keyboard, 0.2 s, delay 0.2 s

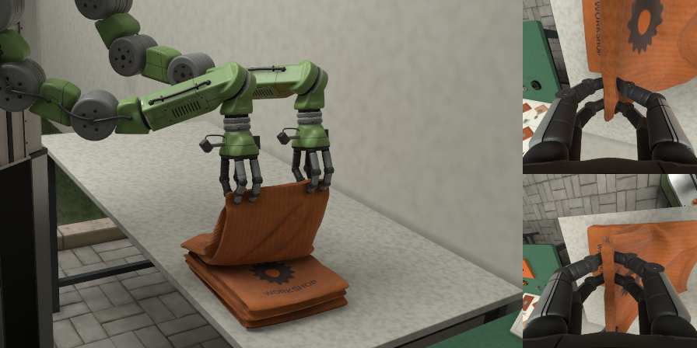R -2 522 1288, 13 97 -22, -50 26 83, 3, tips 18 -11 145, 18 9 144, -18 9 144, -18 -11 145. L 165 522 1388, 14 97 -22, -50 26 83, 4, tips 19 10 145, 18 -10 146, -18 -10 145, -18 9 145. Base. Camera 775, 3 34 94, 100 -8 0

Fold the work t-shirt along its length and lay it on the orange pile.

R> a2 r1 w2 x3 L> a2 r2 w2 x4
